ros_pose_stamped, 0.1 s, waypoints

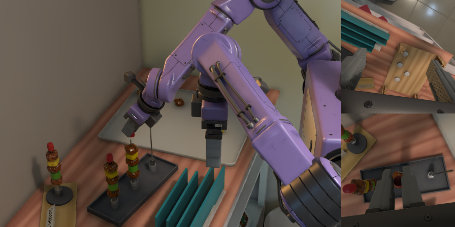R 582 -135 218, 48 -26 -84, -47 -88 1, 16. L 343 165 402, 0 0 -100, 0 100 0, 94. Base. Camera 313 1070 1089, 11 -82 -56, -99 -11 -3
right_pose: {position: {x: 0.5817, y: -0.1350, z: 0.2176}, orientation: {x: 0.931, y: -0.230, z: 0.275, w: 0.072}}
right_gripper: {position: 0.0163}
left_pose: {position: {x: 0.3429, y: 0.1648, z: 0.4020}, orientation: {x: 0.001, y: -1.000, z: 0.000, w: 0.000}}
left_gripper: {position: 0.0940}
base: {forward: 0.0000, left: 0.0000, turn_left: 0.000}

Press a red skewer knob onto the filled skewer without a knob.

right_pose: {position: {x: 0.5832, y: -0.1349, z: 0.2190}, orientation: {x: 0.931, y: -0.226, z: 0.278, w: 0.068}}
right_gripper: {position: 0.0003}
left_pose: {position: {x: 0.3417, y: 0.1656, z: 0.4031}, orientation: {x: 0.001, y: -1.000, z: 0.000, w: 0.000}}
base: {forward: 0.0004, left: 0.0000, turn_left: 0.000}
